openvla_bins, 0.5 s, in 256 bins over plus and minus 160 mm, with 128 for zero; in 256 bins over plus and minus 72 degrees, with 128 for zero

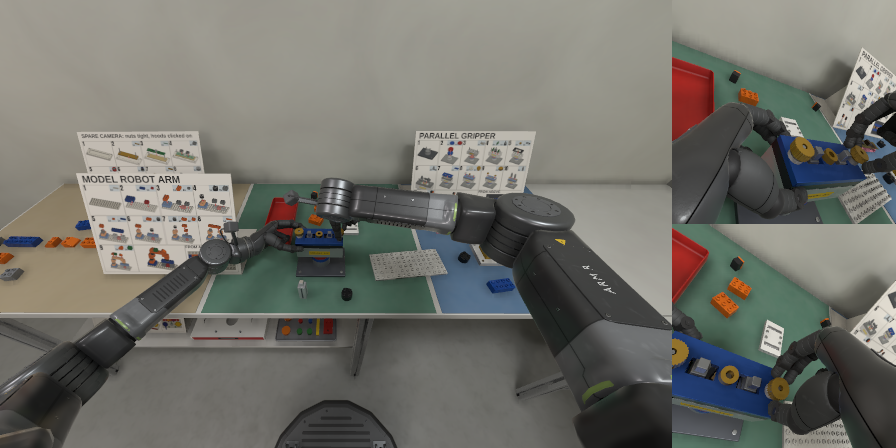R 11 19 660, 1 71 71, 23 -69 69, 23, tips 12 26 124, 25 64 126, 6 65 125, -9 40 62, -21 39 57. L -103 44 686, 94 25 24, -1 71 -70, 53, tips 16 -13 124, 24 -81 125, 7 -81 125, -10 -43 56, -22 -42 51. Base. Head 0 45. Camera 1471, 0 -71 -71

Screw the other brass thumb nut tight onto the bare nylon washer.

128 128 128 128 106 107 9 129 137 126 127 122 127 128 124 127 128 128 128 128 128 128 128 128 128 128 128 128 101 128 128 128 128 128 128 128 128 128 128 128 128 128 128 128 128 128 128 128 128
